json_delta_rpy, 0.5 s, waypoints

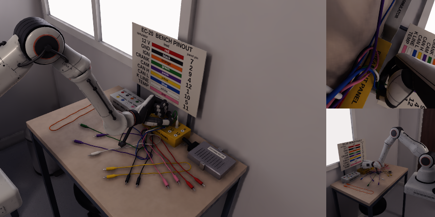R 830 -148 70, 70 -67 -24, 69 72 1, 0, tips 20 55 155, 26 78 159, 9 64 89, -14 62 79, -31 60 72. Base. Camera 54 -709 778, 64 52 -57, 66 -75 6

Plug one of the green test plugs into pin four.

{"arm": {"position": {"x": -0.8, "y": 1.3, "z": -0.2}, "rotation": {"roll": 0.1, "pitch": 0.0, "yaw": -0.1}, "thumb": {"thumb_x": 8.6, "thumb_y": 27.8, "thumb_z": -16.9}, "index": {"index_x": 5.4, "index_y": -28.0, "index_z": -20.0}, "middle": {"middle_x": 0.0, "middle_y": 0.0, "middle_z": 0.1}, "ring": {"ring_x": -0.6, "ring_y": 0.3, "ring_z": -0.6}, "little": {"little_x": 0.3, "little_y": -0.1, "little_z": -0.5}}}
